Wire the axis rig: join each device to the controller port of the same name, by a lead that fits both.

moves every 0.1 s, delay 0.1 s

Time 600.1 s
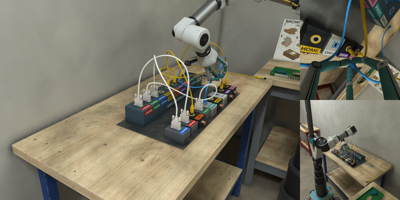C524 R580596536547571552536430562007t500494700i510505702m489506701e601500552

R498528496
R500518497
hold
hold
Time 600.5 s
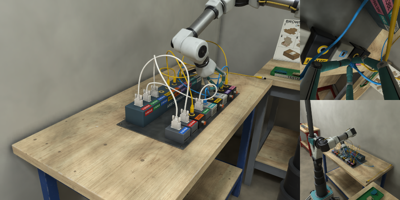C524 R579607535546571552536431562007t500494700i510505702m489506701e598507551

hold
hold
R500499498501500499500
hold
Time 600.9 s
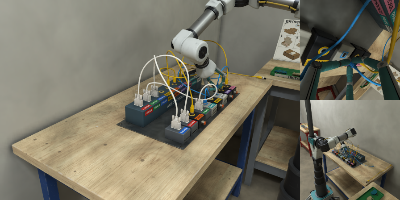C524 R579608535546572552537431562007t500494700i510505702m489506701e598507551

hold
hold
hold
R500501498502499499500
R499503497503499498500
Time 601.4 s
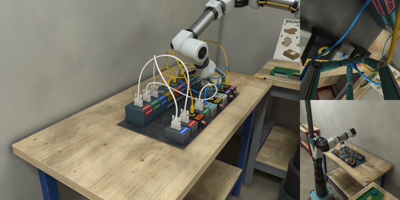C524 R579608535547571553536430562007t500494700i510505702m489506701e597508550

R498506496504498497500
R498507495505498497500
R498507496
R499505497
